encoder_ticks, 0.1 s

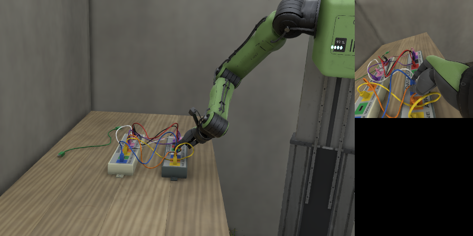R joints -35 41 109 -112 -156, 126 -513 84, 15 -73 -67, -99 -12 -9, 2, tips 11 34 124, 17 58 126, 6 45 62, -10 44 55. Torso joints 859. Base. Camera 1277 -26 543, -89 -38 -27, -40 91 4
1648,2510,3286,776,279,2,11,34,124,17,58,126,6,45,62,-10,44,55,859,0,0,2048

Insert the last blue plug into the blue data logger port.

1655,2508,3279,774,277,0,20,66,110,22,27,110,6,45,62,-10,43,56,859,0,0,2048
